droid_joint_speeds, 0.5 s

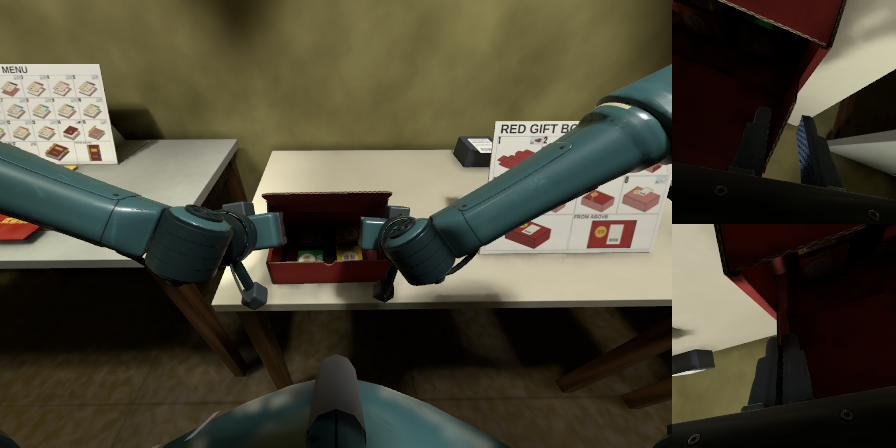R joints 120 21 -132 131 -143 73 131, 474 -93 127, 82 1 -57, 3 100 5, 2. L joints 123 37 -127 140 -139 70 124, 439 126 149, 77 -7 -64, -5 98 -17, 24. Torso joints 322. Base. Head 0 42. Camera 113 0 457, 74 0 -67, 0 -100 0

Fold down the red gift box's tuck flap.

[0.00, 0.01, 0.00, 0.00, 0.00, 0.00, 0.00, 1.00, -0.06, 0.78, 0.13, -0.12, 0.58, -0.72, -0.76, 0.64, -0.002, 0.000, 0.000, 0.000, 0.00, 0.00]
